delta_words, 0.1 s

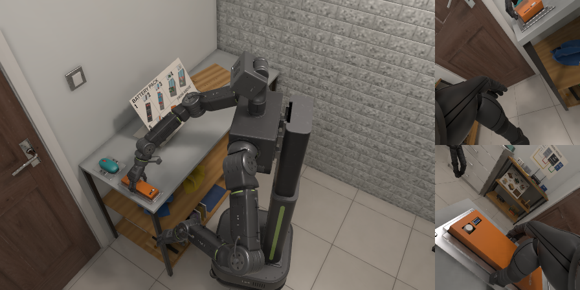R -381 1333 965, -1 100 1, -55 0 -83, 63, tips 13 1 105, 20 77 105, 5 75 105, -9 36 49, -18 35 44. L -213 1384 704, 0 100 0, 97 0 -23, 81, tips 13 10 103, 18 -89 104, 3 -89 105, -11 -90 102, -24 -88 86. Base. Camera 2116, -1 74 67, 100 1 0

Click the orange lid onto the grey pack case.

R up 4 tipaway 0 open 5t500500500i500502500m500507500r500498504l501499503 L right 0 B500500500
